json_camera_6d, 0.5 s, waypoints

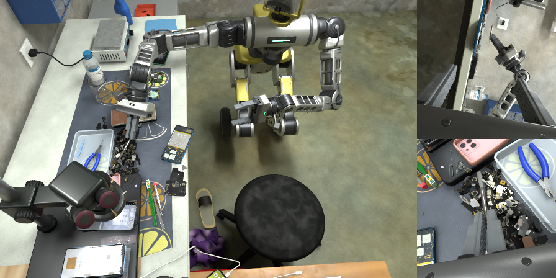R -264 -13 987, -20 96 20, -95 -24 18, 5. L 103 -89 1090, -95 24 -21, 3 -59 -81, 80. Camera 858, -1 -59 -81
{"right": {"position": [-0.264, -0.013, 0.987], "rotation": [-0.222, 0.153, -0.963, -0.953, -0.241, 0.182], "gripper": 0.005}, "left": {"position": [0.103, -0.089, 1.090], "rotation": [0.320, 0.771, -0.550, 0.027, -0.588, -0.808], "gripper": 0.080}}

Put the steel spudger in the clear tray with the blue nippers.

{"right": {"position": [-0.408, -0.028, 0.993], "rotation": [-0.320, 0.114, -0.940, -0.896, -0.359, 0.262], "gripper": 0.000}, "left": {"position": [0.103, -0.089, 1.091], "rotation": [0.320, 0.771, -0.550, 0.027, -0.588, -0.808], "gripper": 0.080}}
